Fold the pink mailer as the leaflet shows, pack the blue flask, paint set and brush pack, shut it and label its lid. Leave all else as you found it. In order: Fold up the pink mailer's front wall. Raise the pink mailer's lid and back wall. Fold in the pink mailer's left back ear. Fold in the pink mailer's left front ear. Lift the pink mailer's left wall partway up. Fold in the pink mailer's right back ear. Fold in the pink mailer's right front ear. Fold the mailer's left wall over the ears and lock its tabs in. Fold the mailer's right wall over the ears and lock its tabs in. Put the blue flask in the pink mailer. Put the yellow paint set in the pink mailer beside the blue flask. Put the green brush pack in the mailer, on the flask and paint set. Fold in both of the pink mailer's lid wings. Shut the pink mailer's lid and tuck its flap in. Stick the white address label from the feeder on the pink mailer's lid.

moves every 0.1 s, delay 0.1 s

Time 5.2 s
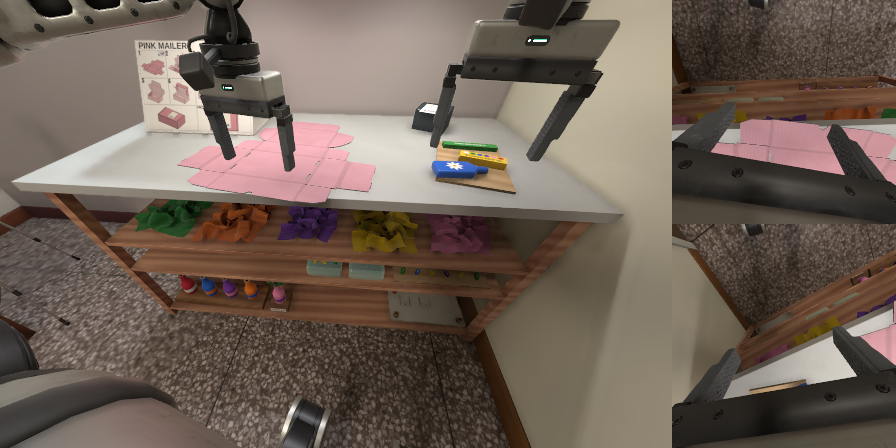C542 R547536327500600500407500536110e584493266 L465549344500600500407500536110e403506309 E520542

hold
R500498500 L500498500
R500493500e500494500 L500493500e500493500
R500487500e500486500 L500487500e500486500
R500482500e500481500 L500482500e500481500
R500478500e499479500 L500478500e500479500
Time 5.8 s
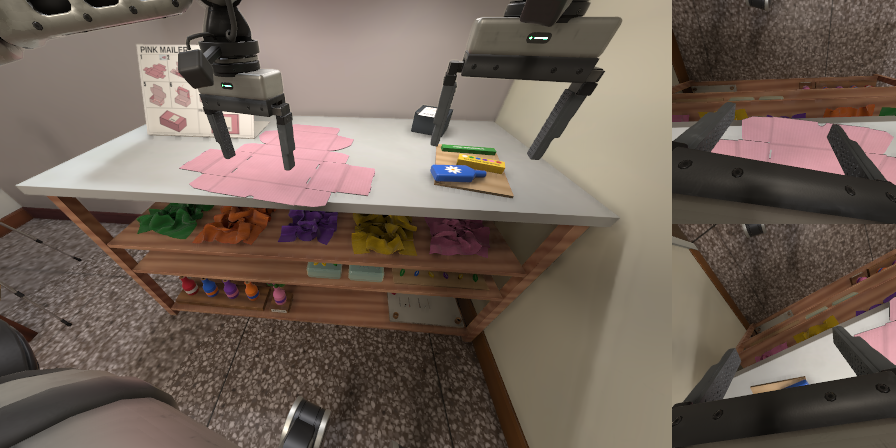C542 R547536327500600500407500536110e584494266 L465548344500600500407500536110e403507309 E520542

R500474500e499478500 L500474500e501478500
R500476500e499479500 L500476500e501479500
R500480500e500480500 L500480500e500480500
R500481500e500480500 L500481500e500480500
R500480500e500480500 L500480500e500480500
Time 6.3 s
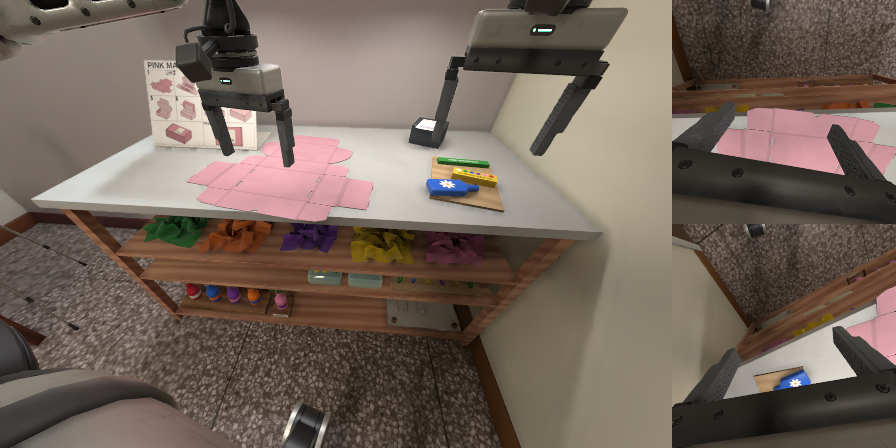C542 R547535327500600500407500535110e584494266 L465547344500600500407500536110e403507309 E520542

R500480500e500480500 L500480500e500480500
R500481500e500480500 L500480500e500480500
R500481500e500481500 L500481500e500481500
R500482500e500481500 L500482500e500482500
R500481500e500481500 L500482500e500481500
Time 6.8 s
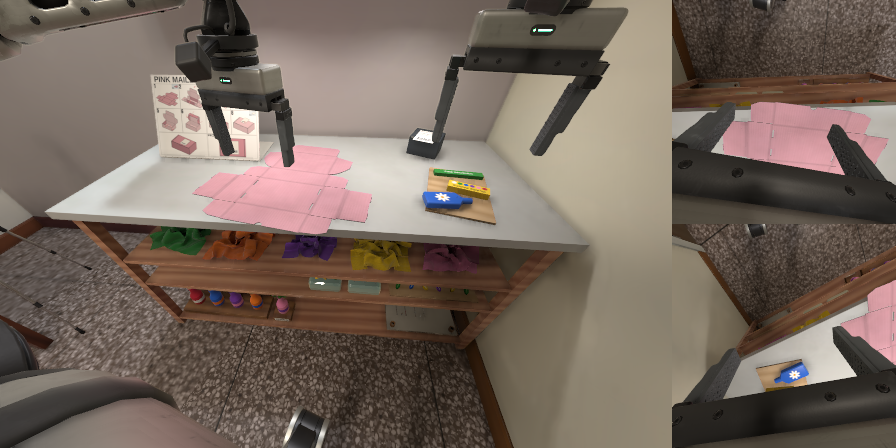C542 R547534327500600500407500536110e584493266 L465547344500600500407500536110e403506309 E520542

R500481500e500481500 L500481500e500481500
R500481500e500481500 L500481500e500481500
R500483500e501482501 L500483500e499482500
R500488500e502483501 L500488500e499483500
R500495500e502490500 L500494500
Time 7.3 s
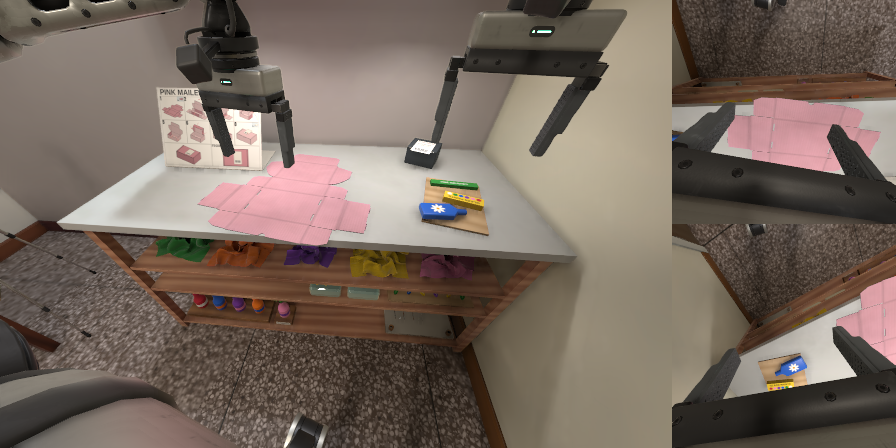C542 R547535327500600500407500536110e584494266 L465548344500600500407500536110e403507309 E520542

L500499500
hold
hold
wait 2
L501500500
L503501500499499498500
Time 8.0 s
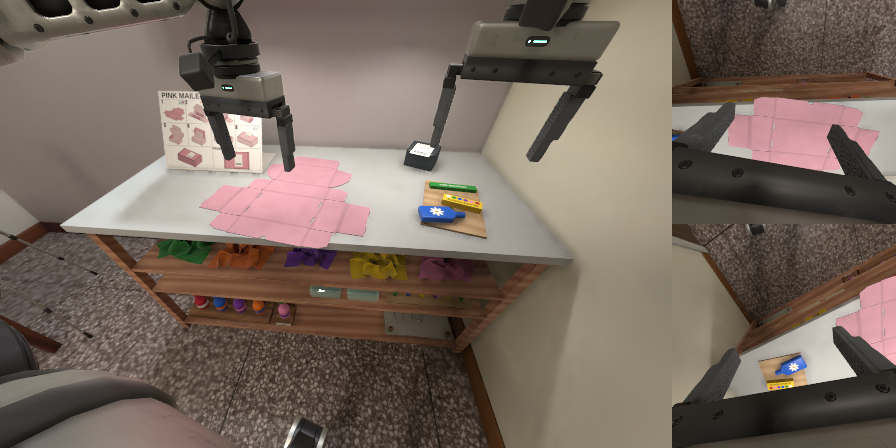C542 R547536327500600500407500536110e585493266 L465549344500600500407500536110e403506309 E520542

L506502499499497496500
L510503498498494494500
L514504497496492491500
L518504498495490489500
L522503497494488487500e498504500
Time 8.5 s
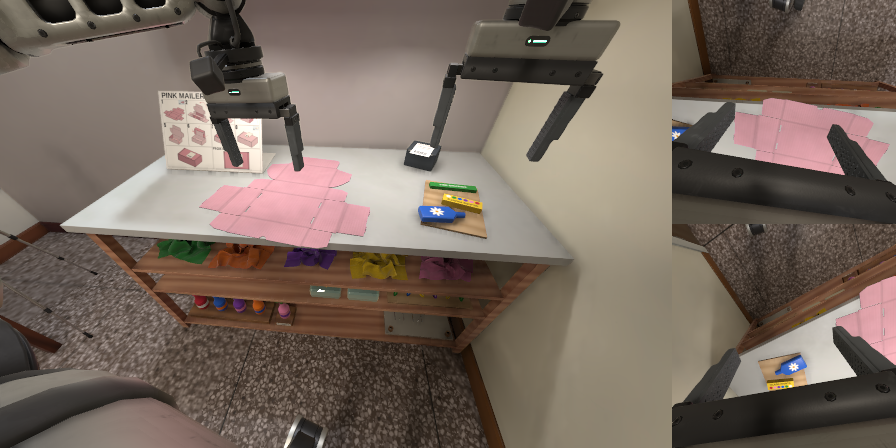C542 R547536327500600500407500536110e584493266 L469550343510599497404510527110e402508309 E520542

L525502497492485485500e497503499
L528500498490482483500
L530498499488479481500
L532494501485477480500
L532490503482474478500e495508499
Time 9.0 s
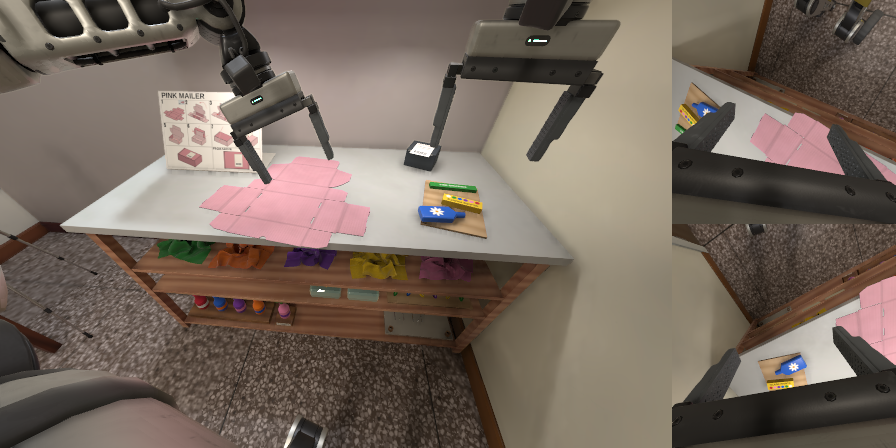C542 R547536327500600500407500535110e584493266 L482551342537592489407537498110e401511310 E520542

L531486507479471477500
L529482513476470477500
L526479519473468476500
L523476523471468476500
L522473521471471475500
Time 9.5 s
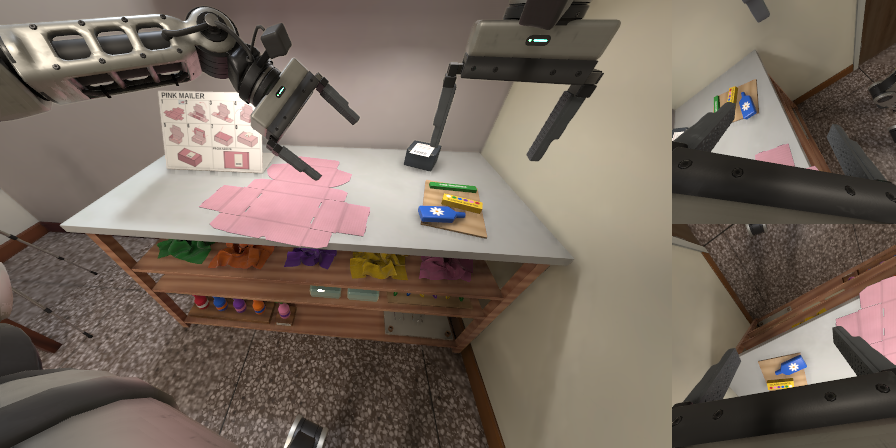C542 R547536327500600500407500536110e584493266 L500542348581558490453553430110e398517310 E520542

L523471515472475475500
L522470510472478475500
L518469509472479475500
L512471511470480475500
L506474513469481475500
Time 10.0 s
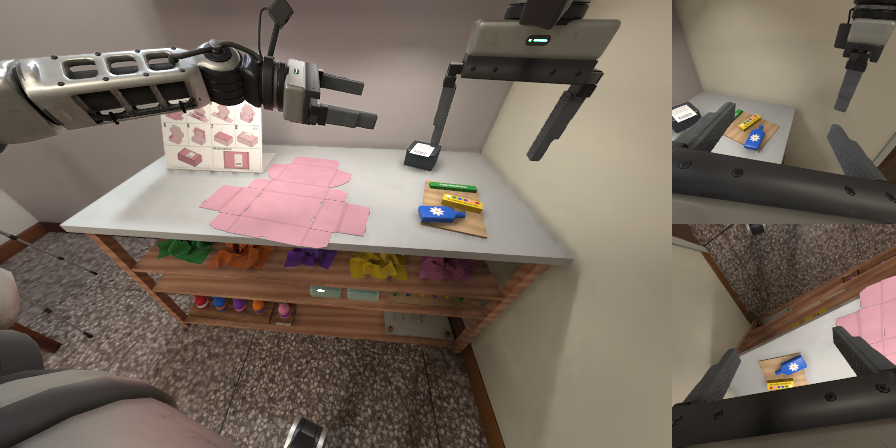C542 R547536327500600500407500536110e584493266 L511528355598520510507516402110e397521310 E520542

L500480516467481475500
L494486517466481475500
L490491517465481475500e499511501
L489494516464482475500
L492496514463483475500
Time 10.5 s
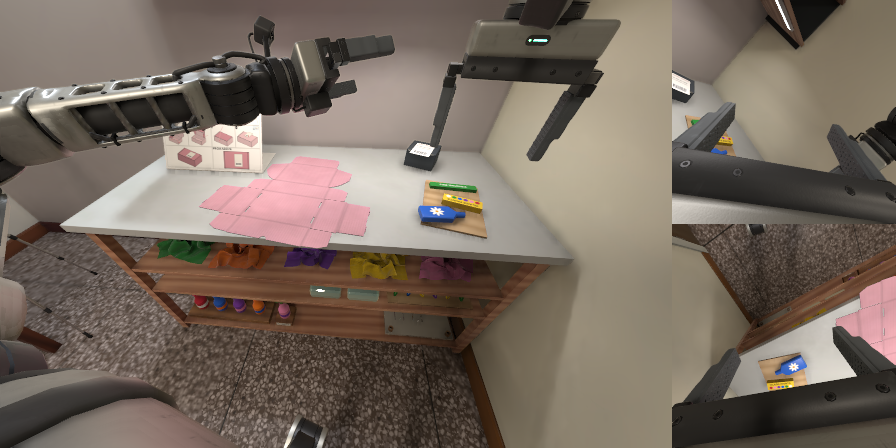C542 R547536327500600500407500536110e584493266 L511517364587491548533439428110e397527311 E520542

L495504512460484476500e511506510
L495516509457485477500e511507510
L489533508452484477500e510511508
L484545507450482476500
L481551504451482477500
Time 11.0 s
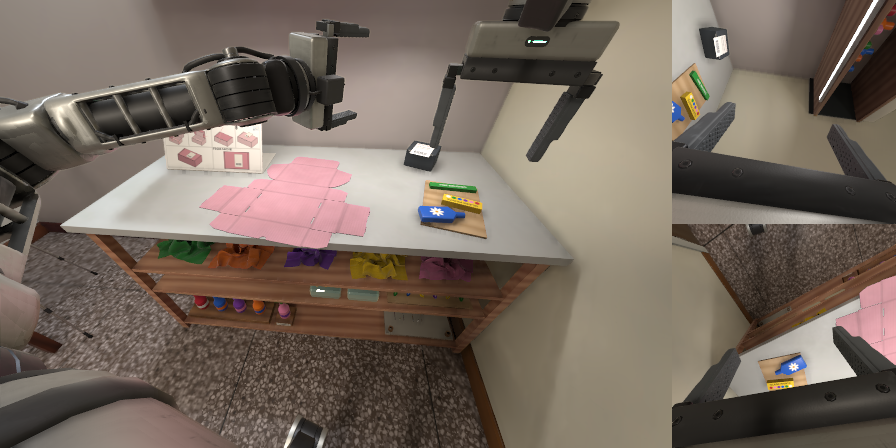C542 R547536327500600500407500536110e584493266 L507524370566508575505400507110e401531315 E520542

L481551500455481479500
L481549495458479481500
L483547490461479484500
L483544486464479487500
L483540483467479489500e500511499
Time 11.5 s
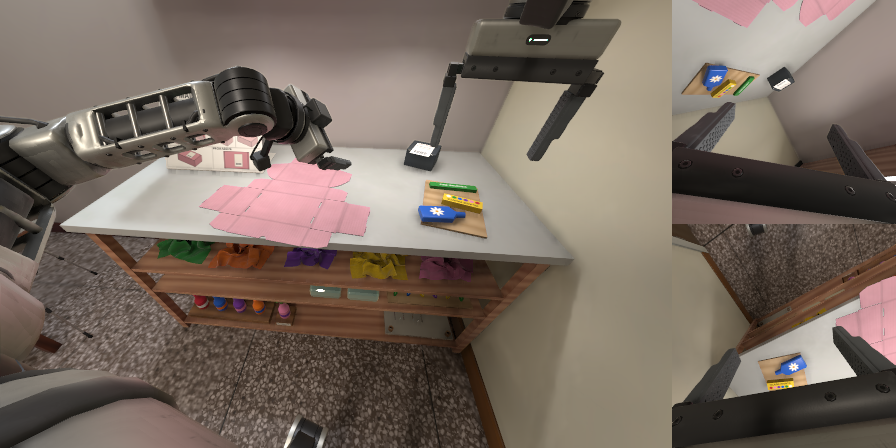C542 R547536327500600500407500536110e584493266 L497551369548552571456445571110e401537315 E520542

L484537481470480491500e498512498
L485534480473481493500e499509498
L485530481476482496500
L487525482479483497500
L488522483482485498500
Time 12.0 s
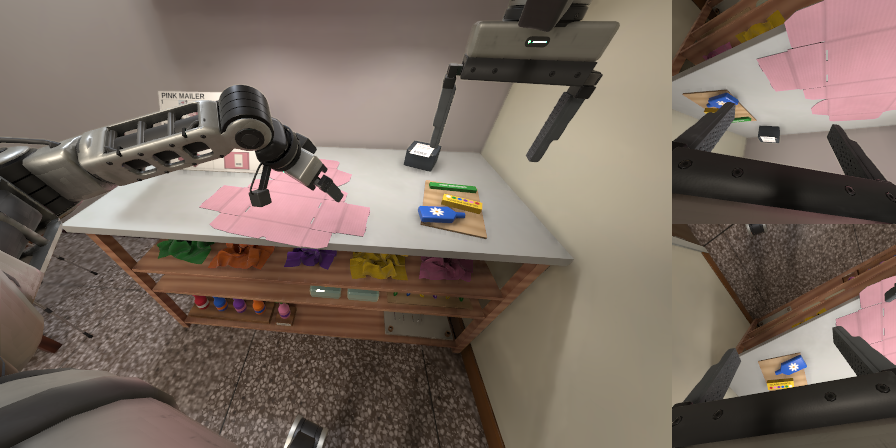C542 R547537327500600500407500536110e585493266 L488571358535580549424494564110e400542314 E520542

L489517485485487499500
L491514486488489500500
L493510489490492500500
L495507492492494500500
L497505495495496500500e501505500
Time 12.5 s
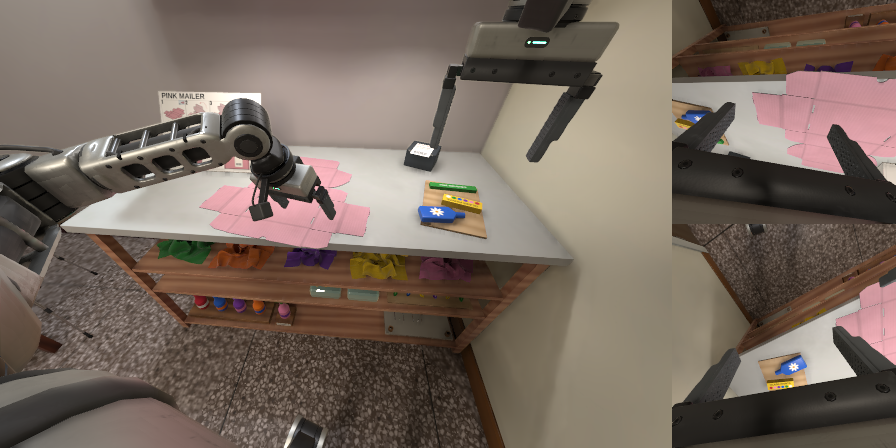C542 R547537327500600500407500536110e585493266 L482580350527590533411511544110e399544313 E520542

hold
hold
hold
R499500500
R497501501500501502500
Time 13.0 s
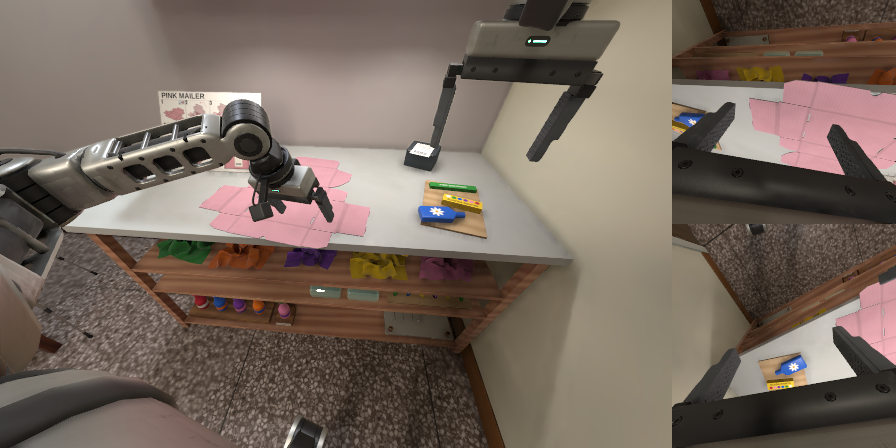C542 R547536327500600500407500536110e585493266 L482582349526592530409512540110e399545313 E520542

R493502501501503504500
R489503501501504507500
R484504502501506511500
R479505503500509514500e506505500
R474504502500511517500e507506499
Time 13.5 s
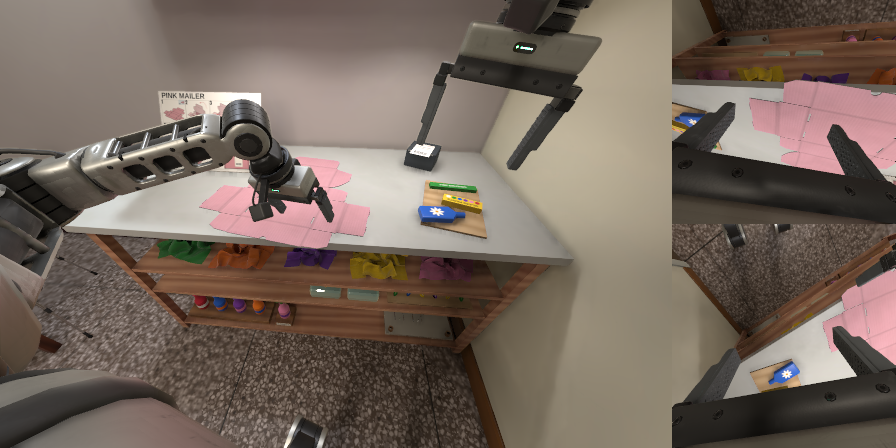C542 R541538328486599502411487543110e586495266 L482582349526592530409512540110e399545313 E520542

R470501502499513520500e509508499
R468498502497516523500e511510500
R465493503495518526500e512511499
R465489503492521529500e513513499
R466482504489523531500e514515498
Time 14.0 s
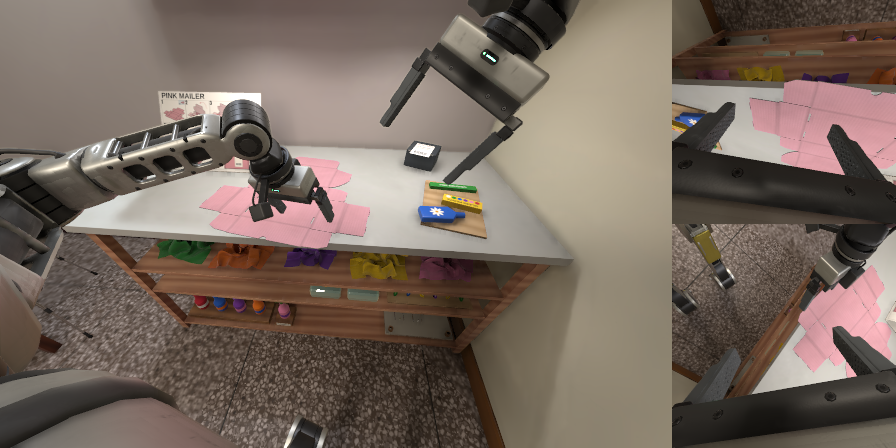C542 R523537329447585507440457568110e591499266 L482582349526592530409512540110e399545313 E520542

R469476506485524533500e514516497
R473471508481526535500
R480466511477527537500
R489463514473527539500
R499463518469527541500
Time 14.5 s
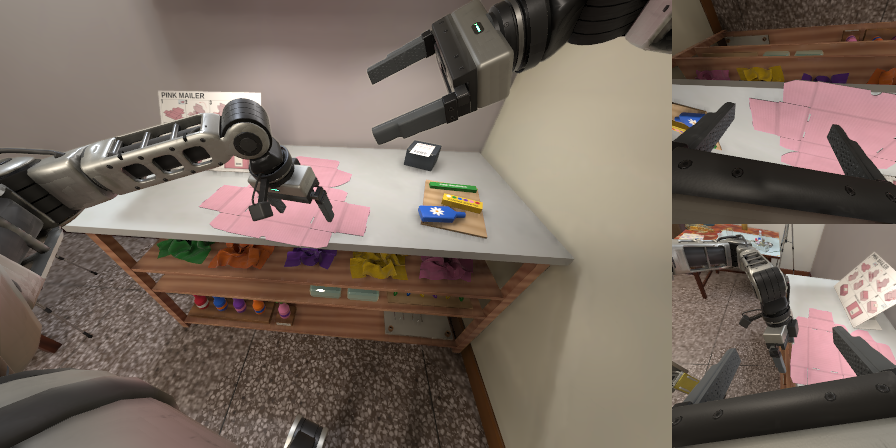C542 R509521334411540522510471595110e599508264 L482581349526592530409512540110e399545313 E520542

R510465522465526542500
R521470525463525543500
R530478527461524544500
R538488528459523544500
R545499528458523545500
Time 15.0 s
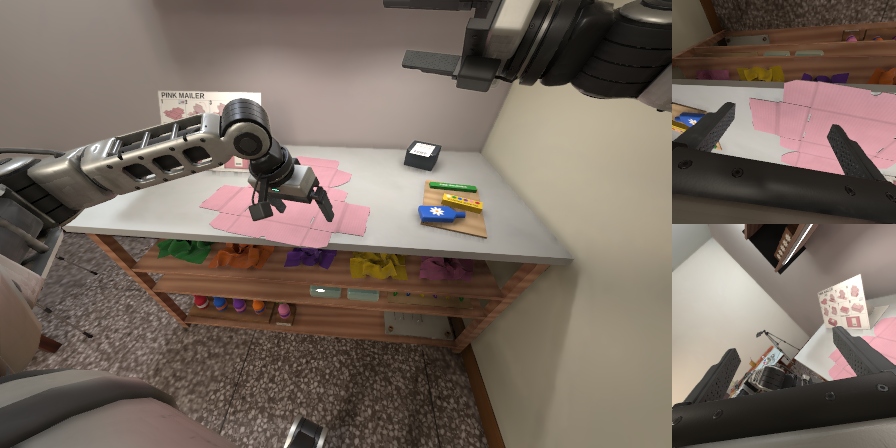C542 R519505347418493557541561568110e607518260 L482581349526592530409512540110e399545313 E520542

R550511525458522545500
R552524520459522544500
R552534514460523543500e511518487
R550544507462523542500e510515486
R547551498463523540500
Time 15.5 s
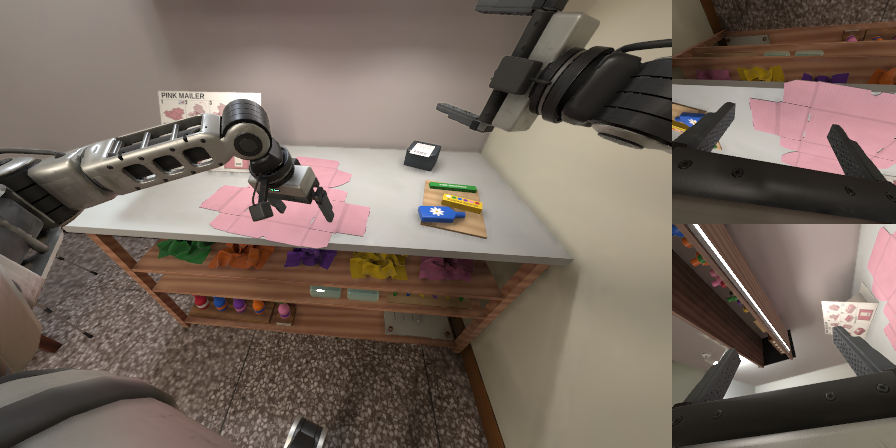C542 R547517357459498591478597492110e614528253 L482582349526592530409512540110e399545313 E520542

R543556490464524538500
R542558483466525536500
R541559476467527534500
R537557469469527531500e507515482
R530554463471526527500e506515483
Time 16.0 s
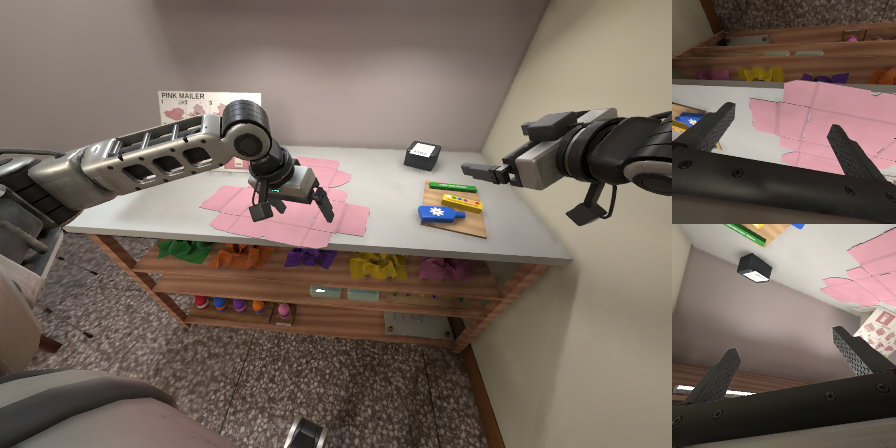C542 R570549348491543590413540472110e619536243 L482582349526592530409512540110e399545313 E520542

R524549460472524523500e505512484
R519542459475522519500e504509485
R515535459477520516500e504507485
R512530461479519513500e503505488
R509524465482516510500e502504490
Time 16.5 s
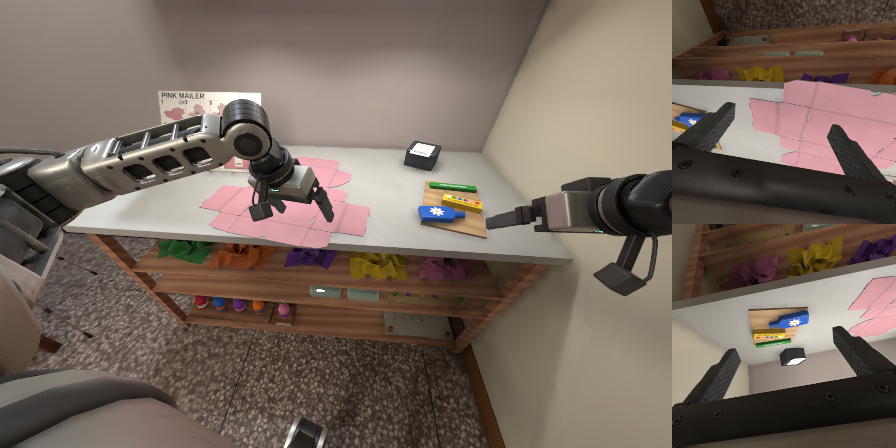C542 R581572325500579561400495506110e622542234 L482581349526592530409512540110e399545313 E520542

R506519469485513507500e501506492
R505514474488510505500
R503510480491508504500
R502506487494505502500
R501503494497503501500
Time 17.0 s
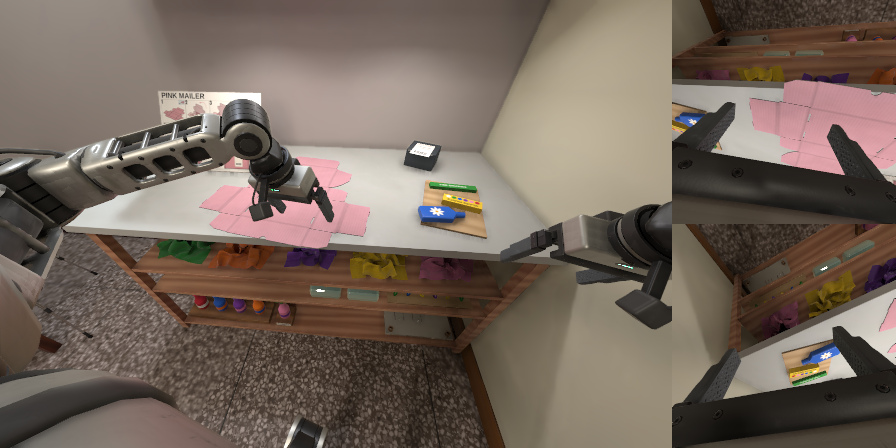C542 R584581311501591541405488529110e622544229 L482581349526592530409512540110e399545313 E520542

R501501498
R500500500499500500500
hold
hold
R500500500 B501500502
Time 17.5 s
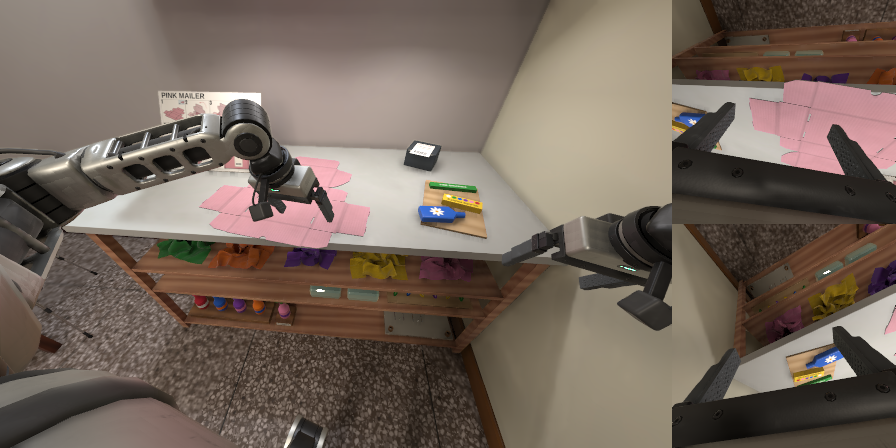C542 R584581310501592539406488531110e622544229 L482581349526592530409512540110e399545313 E520542

B509500510
B521500523
B534501536
L499501501 B544502548
R499501502 B552503558
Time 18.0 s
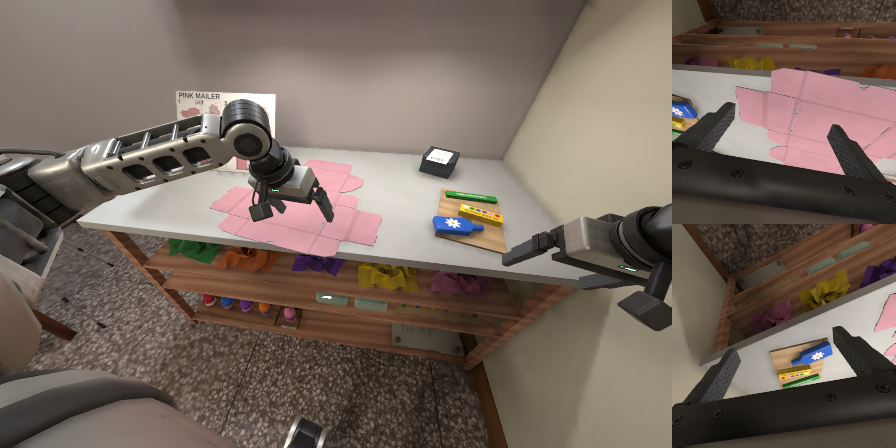C542 R584581310501592539406488531110e622544229 L482581349526592530409512540110e399545313 E520542

B558504565
L500501501 B562504569
B562504569
B559503565
B553503559
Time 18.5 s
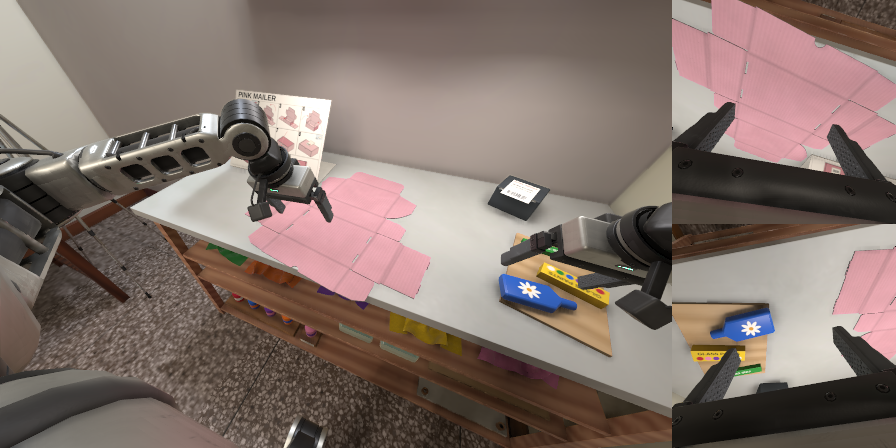C542 R584582310501592539406488531110e621544223 L481581349526592530409512540110e400545312 E520542

B545503551
B535502540
B524501527
R501499498 B511500513
L501499499
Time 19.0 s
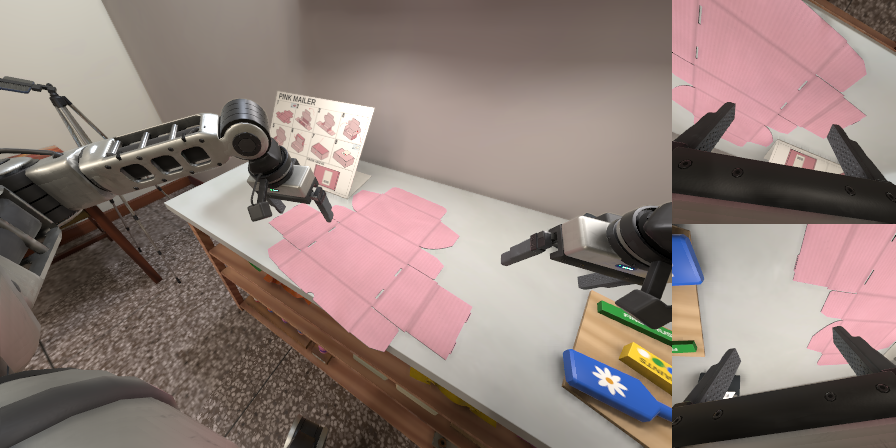C542 R584582310501592539406488531110e622544228 L481582349526592530409513540110e399545312 E520542

hold
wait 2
R500500500
hold
hold
E496501
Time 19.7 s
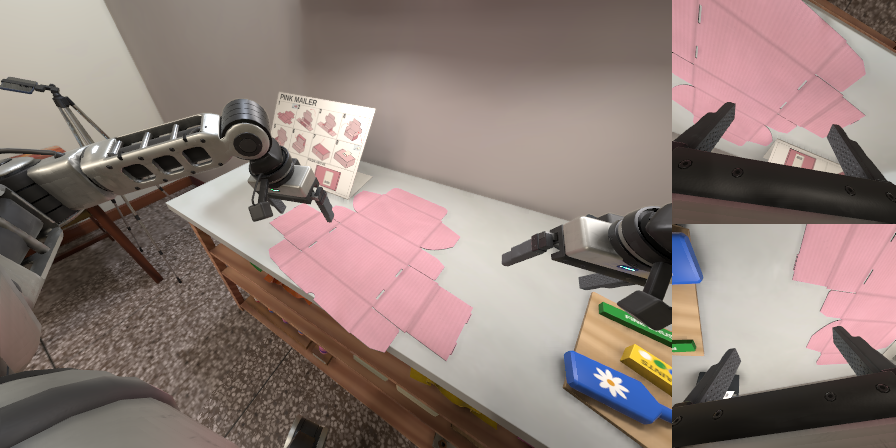C542 R584581310501592539406488531110e622544229 L482581349526592530409512540110e399545313 E520542

E477508
E450517
E429524
E427524
E447517
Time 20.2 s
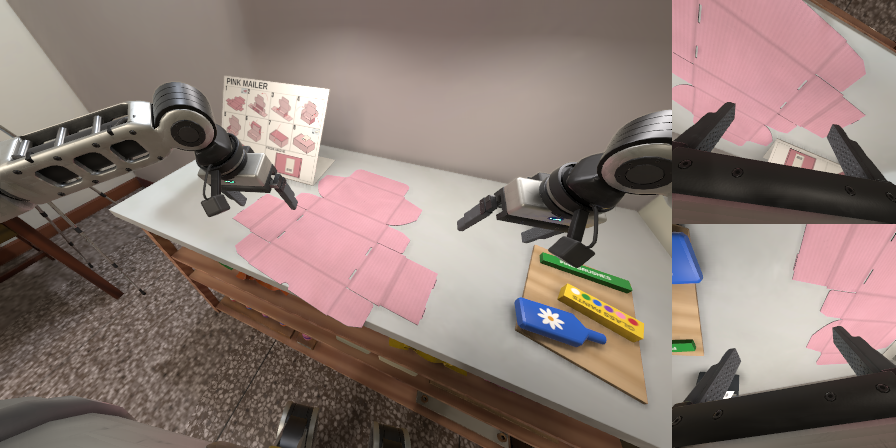C546 R566580327493592538401488510110e620543256 L457580344519592535403512520110e385544291 E508546

hold
hold
hold
hold
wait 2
R494507503499503499500 L497506511501502500500
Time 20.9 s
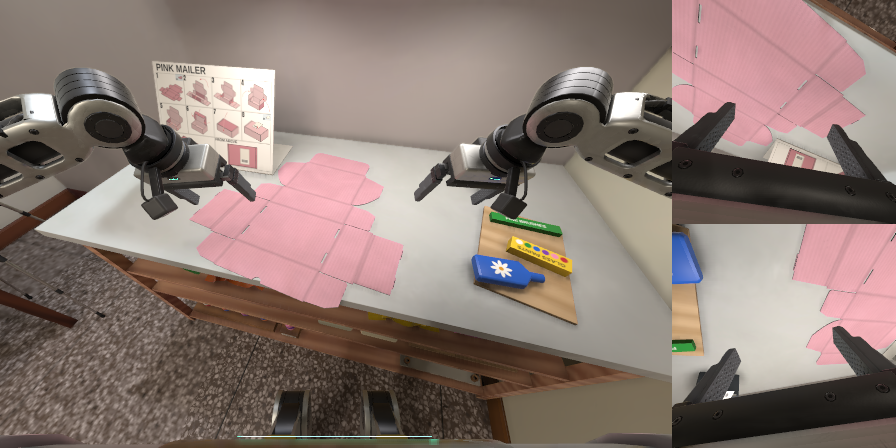C549 R552580336488592537401488496110e616542274 L442579337514592537401512506110e378543275 E500549

R487514507499506498494 L494513524502504501494
R479522511498509498500 L491521538503507502500
R475528513497512497480 L490525547504509502480
R472531515498514497500 L488527552504509502500
R471531515499514496474 L488528553505510503476
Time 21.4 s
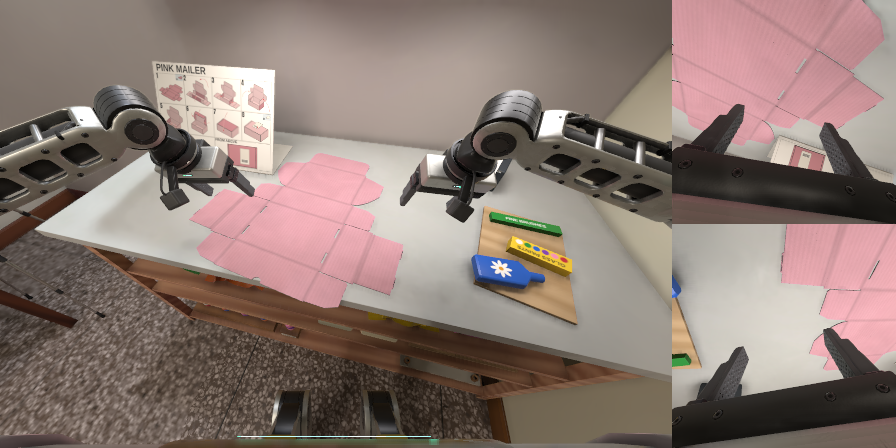C549 R544589341496594535401492510084e607547284 L439588353516591539402510516086e381547279 E500549

R472531515499513496500 L488528553506510503500
R473531514499513497473 L488528554506509503476e524509523
R476533512500512497500 L488529552505509503500
R481533509500509497479 L489529547505508502477
R488529505500505499500e482510505 L492532531504506502500
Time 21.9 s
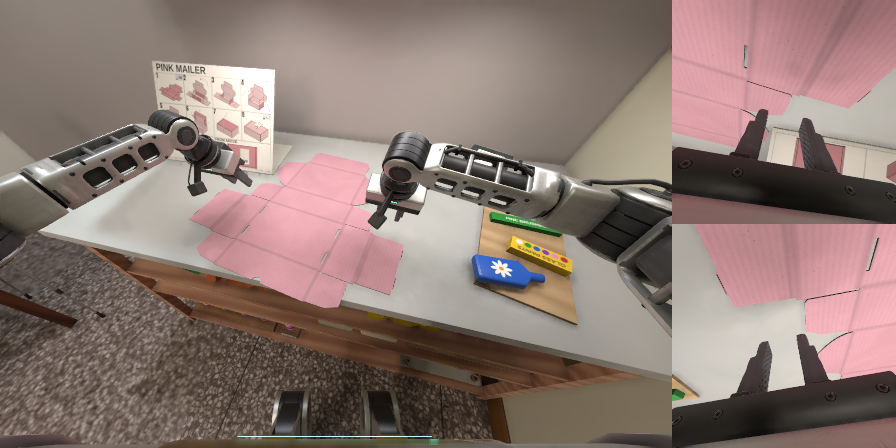C549 R529606349511594532406499535031e587557298 L433603382519588544406503534038e394553291 E500549

R495523501500502500490 L496532515502503501485
R499517500 L499524505
R499512500 L500516501
R500506500 L500507500
L500506500500500501500
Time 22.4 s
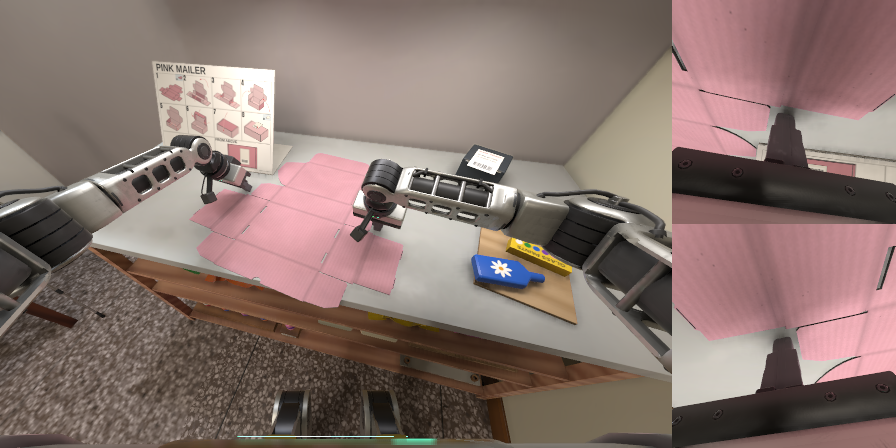C549 R526618350514594531408500540000e581562299 L430617391520587546408501540000e404559297 E500549

hold
hold
R496504497 L501504492498499501500
R492503494 L500503483496499501500
R489502491499497501500 L497503478492498502500
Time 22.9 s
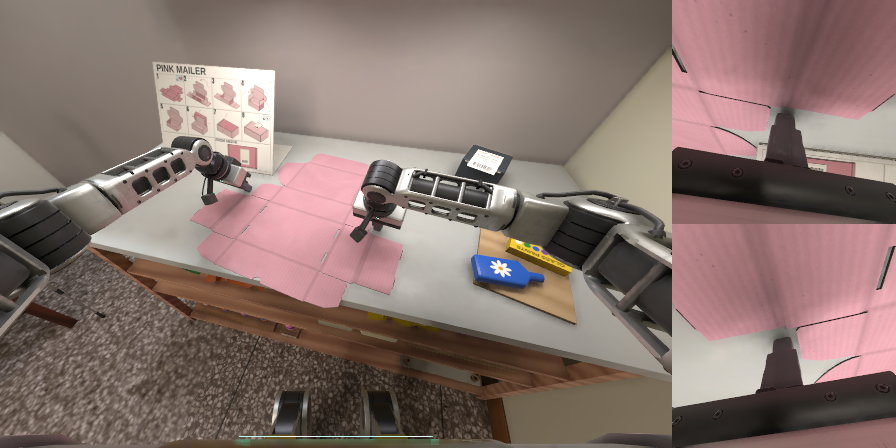C549 R526618350514594532409500540000e581562299 L430617390519586546408499539000e402559296 E500549

R489502489499495501500 L494503480489496504500
R494502493500496500500 L495503488492497503500
hold
R499502498499499501500
R499502498
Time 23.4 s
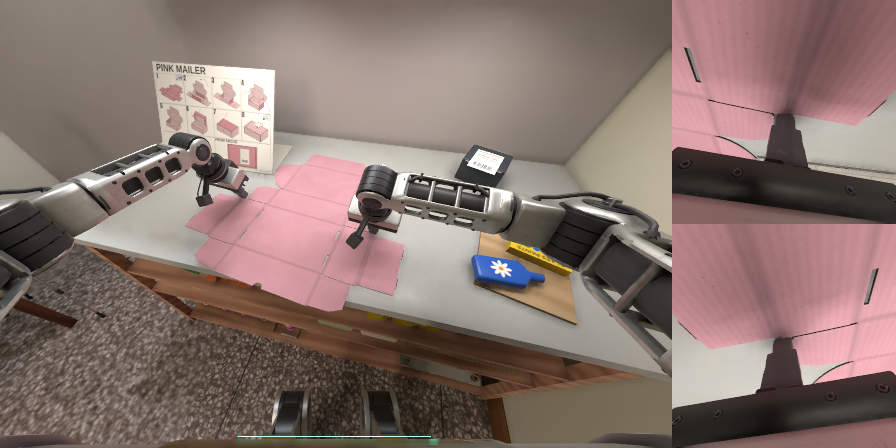C549 R523618347513593533407500536000e581562299 L429617383514592537407500536000e400557294 E500549

R499500498 L499500499
R499490499 L500491499
R497478499499497499510 L504480498499502500500
R484474491497487496506 L518476489499511500500
R468478480494476493500 L532482477499520500511e491493496
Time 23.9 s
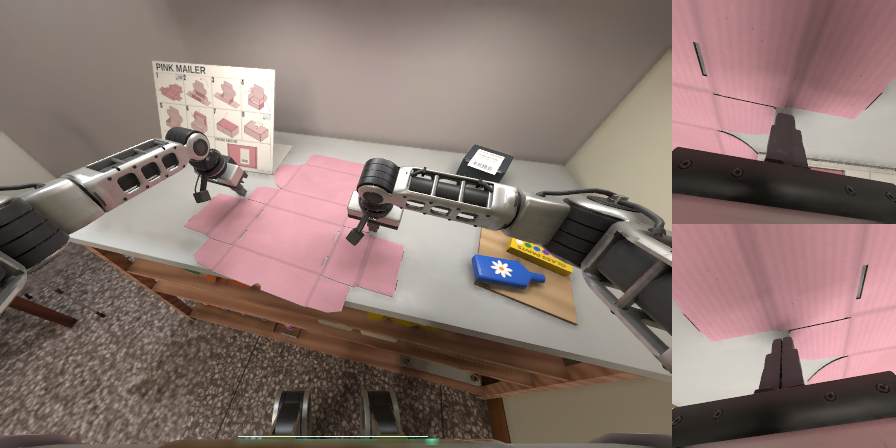C549 R522613347512594532406501534010e581560299 L430613382514592536407500537000e399556294 E500549

R457488472493468491507 L540492470499526500500e492496495
R452497468493465490517e464492513 L543499467500528500525
R451501467493464490500e461493511 L543505466501528499500
R451501468493463491509e458494508 L539509469501525498524
R451501467493463492500e456495505 L526517479501517498500
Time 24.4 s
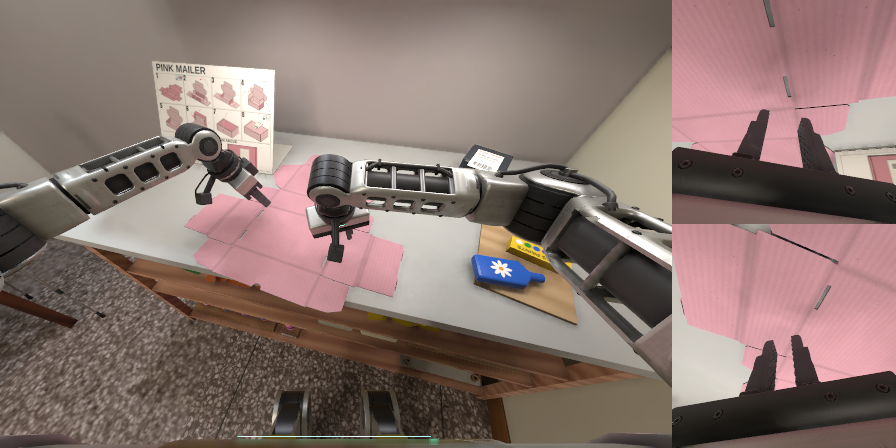C549 R499607332511596527405517475019e564555306 L450609366529592526434500575035e395555292 E500549

R451500467493464492509e454495502 L512523491500508499514
R450501467493463492500e453494499 L503521497
R453503469495464493509 L501514499
R463511476500472493500 L500511499500500500500
R474522485505480492507
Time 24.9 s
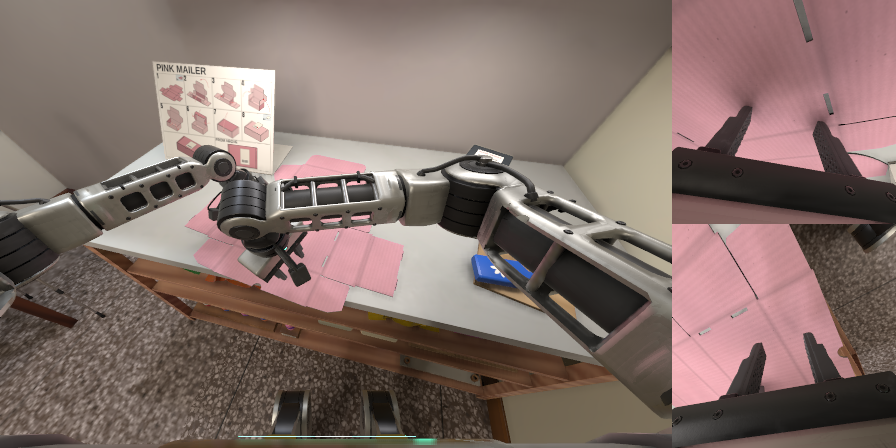C549 R472608314509597522448523418046e539552307 L458617361535591522447500585073e396559291 E500549

R486526493508489494500
R496523499508497496500
R501514502505500498500
R500505502502500500500
R500501501
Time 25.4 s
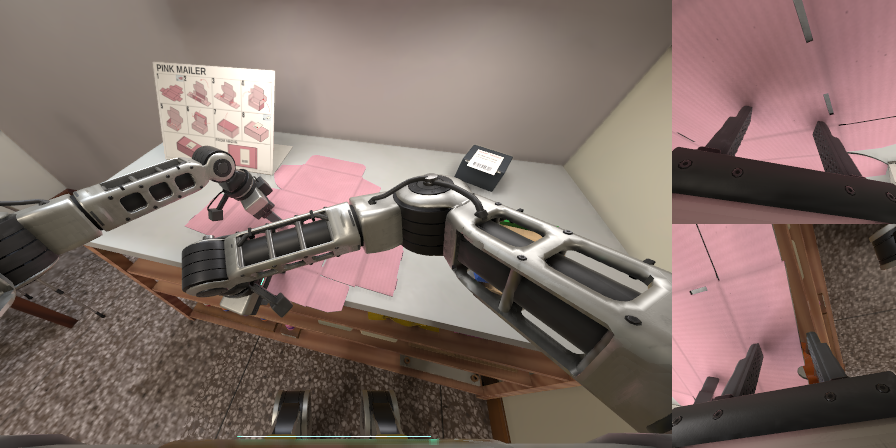C549 R465619310514593535467538413053e527555303 L458617361535591522447500585073e396559291 E500549

R500500500500500500503
hold
R500500501
hold
hold
hold
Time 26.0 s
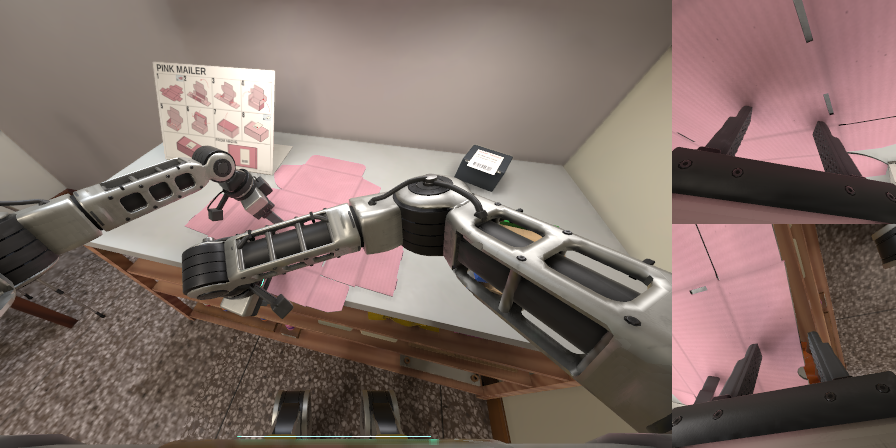C549 R465619310514592536467538414056e527555303 L458617361535591522447500585073e396559291 E500549

hold
hold
R500501502
R500502502
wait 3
R502500507
R504499513
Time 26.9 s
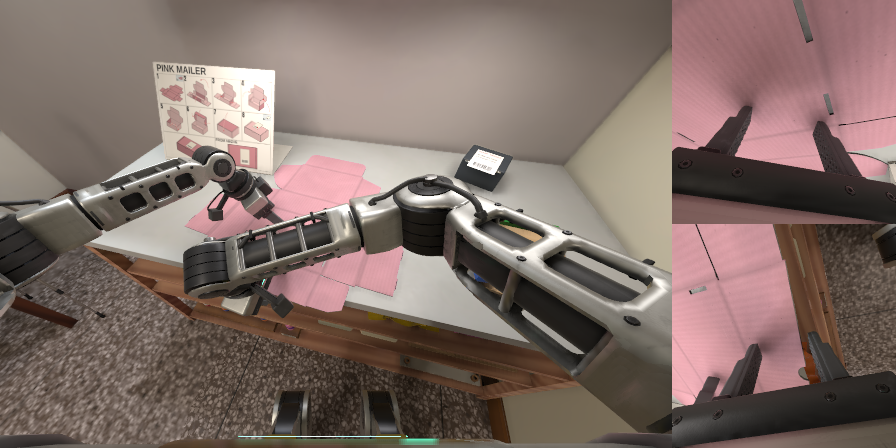C549 R465619311514592536467538414056e527556303 L458617361535591522447500585073e396559291 E500549

R504491512499501500500
R503481509500501500500
R503476512 L499511499499500501503
R504475515499500501500 L499511498499500501503
R506477520495501502497 L499511498499500501503
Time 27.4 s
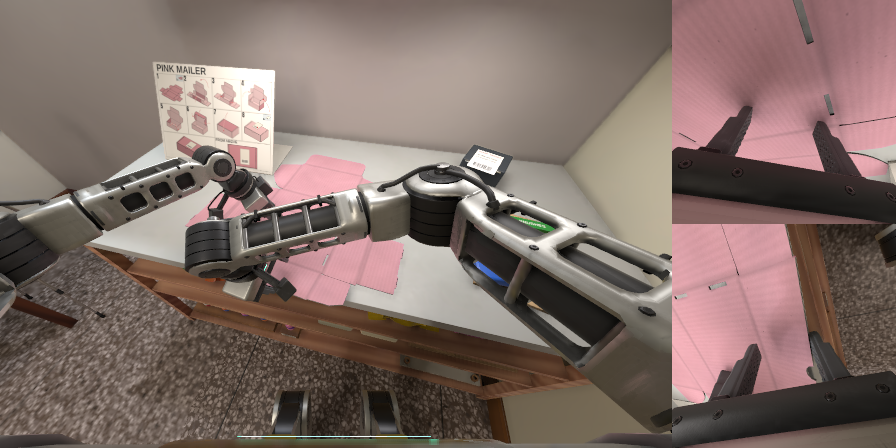C549 R466613315513593534467537413057e530552305 L458617361536591522447500585073e396559291 E500549

R508481524491501504500e518488508
R510486529487501506500
R512492532484501506497
R512498533488501504500
R512503533494500502497
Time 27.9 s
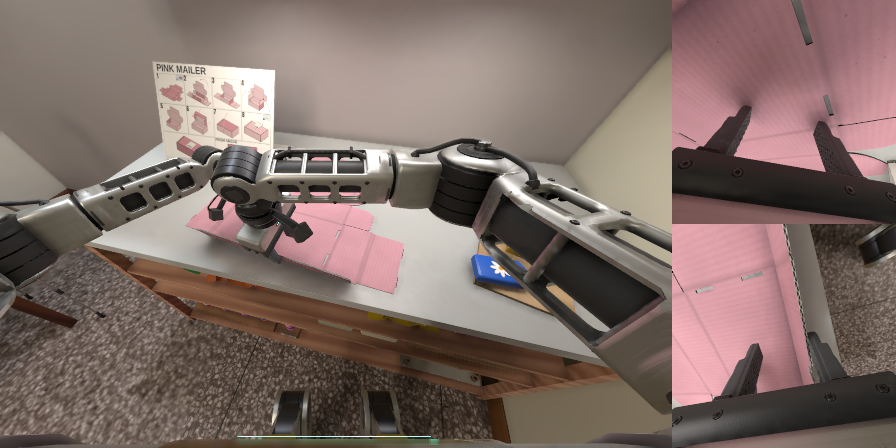C549 R470603326505599514464515408054e539548308 L458617362536591523447500585075e396559291 E500549

R512509531
R512516529
R509521523
R507520516
R502507505
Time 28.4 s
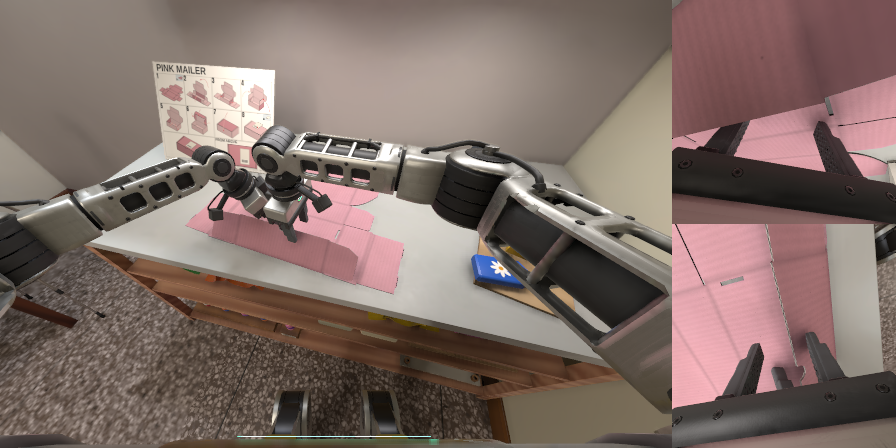C549 R476608340503600508464508407051e540550308 L458617362536591523447500585075e396559291 E500549

R499496496
R495489485
R491486476
R489493470e499497500
R488502470500500500490e496500499
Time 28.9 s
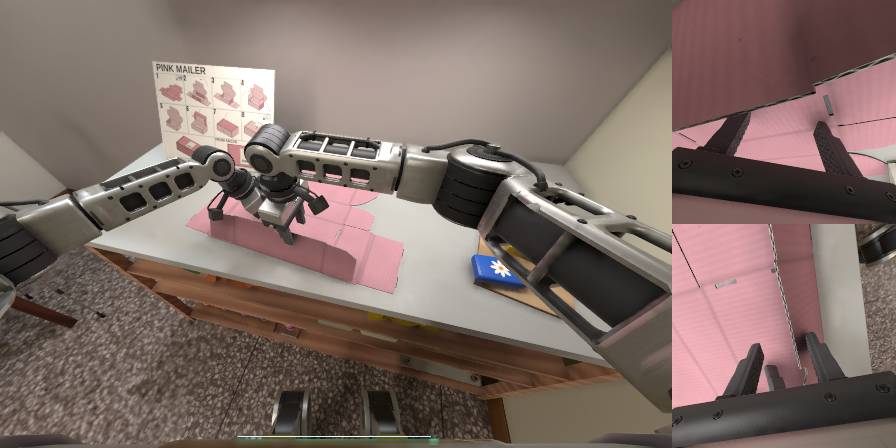C549 R474604335503600508464509407051e541549308 L458616361536591523447500585075e396559291 E500549

R491512478
R495518488500500500483
R497514493
R498505495499500500485
R498501497
